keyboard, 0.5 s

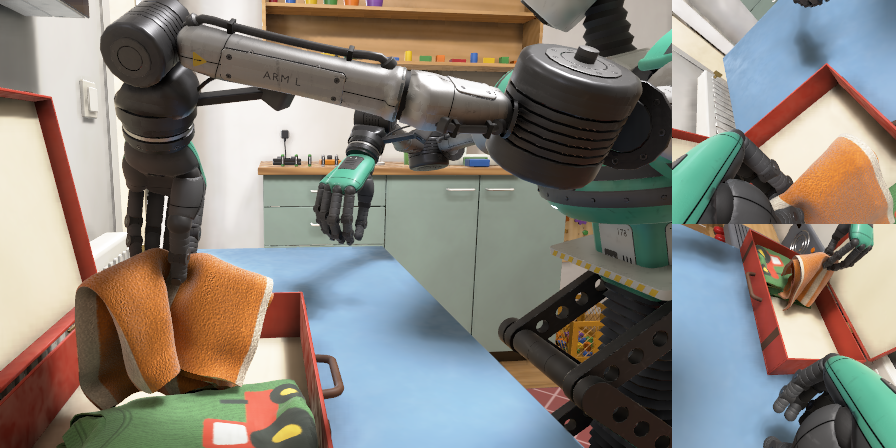R 30 163 863, 1 100 0, -53 0 -85, 23, tips 15 28 124, 21 65 125, 4 65 125, -13 66 121, -28 68 109. L -155 131 508, -6 99 -9, 15 -8 -99, 5, tips 16 -32 125, 21 -52 126, 2 -52 128, -13 -47 121, -28 -49 109. Base. Camera 304, 0 17 99, 100 -1 0

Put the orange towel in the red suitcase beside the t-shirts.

R> x1 L> f6 w1 x4
